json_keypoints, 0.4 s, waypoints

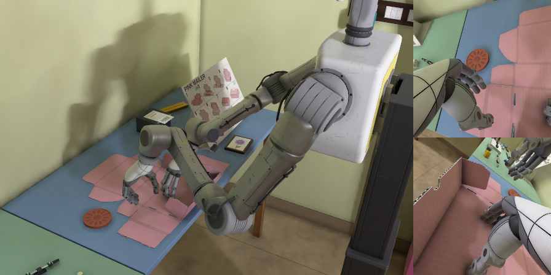R 567 1 16, 2 1 -100, 17 99 1, 95, tips 9 -5 134, 25 106 136, 7 105 134, -11 108 131. L 589 190 111, -24 -24 -94, -75 -57 33, 52, tips 13 -17 134, 25 -85 135, 6 -85 135, -11 -86 131. Base. Camera -143 1184 1051, 39 -77 -51, -88 -48 3
{"right": {"points": [565.3, 0.0, 136.4, 557.5, -55.7, 15.9, 576.8, 57.5, 17.1], "thumb": [9.4, -5.5, 134.0], "index": [25.3, 106.2, 135.8], "middle": [6.9, 105.0, 133.8], "ring": [-11.2, 107.8, 131.1]}, "left": {"points": [617.0, 219.2, 223.9, 561.5, 169.9, 122.9, 615.8, 210.8, 98.9], "thumb": [13.1, -16.7, 133.7], "index": [24.9, -85.2, 135.1], "middle": [6.3, -84.9, 135.2], "ring": [-11.2, -85.7, 131.4]}, "base": [0.0, 0.0, 0.000]}

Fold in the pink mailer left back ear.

{"right": {"points": [565.3, 2.1, 121.0, 554.4, -58.5, 3.0, 574.5, 54.5, -1.0], "thumb": [9.4, -4.4, 134.3], "index": [24.7, 106.6, 135.7], "middle": [6.9, 106.1, 135.7], "ring": [-11.2, 108.0, 131.1]}, "left": {"points": [667.9, 245.8, 193.1, 610.6, 178.4, 104.4, 649.8, 228.2, 70.4], "thumb": [12.9, -16.2, 133.5], "index": [24.8, -85.9, 135.1], "middle": [6.2, -84.9, 135.2], "ring": [-11.2, -86.0, 131.4]}, "base": [-0.2, 0.8, 0.001]}
